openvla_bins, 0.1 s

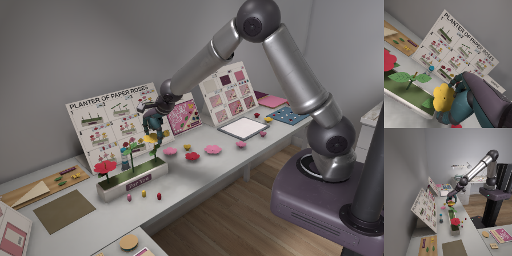R -145 32 1030, 2 89 45, -66 -33 68, 43, tips 16 7 124, 15 87 125, 7 43 71, -10 40 64, -22 40 58. Base. Camera 645, -2 -90 -44

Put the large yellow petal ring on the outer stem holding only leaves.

128 130 129 128 127 128 106 128 128 128 128 128 128 128 128 128 128 128 128 128 128 128 128 128 128
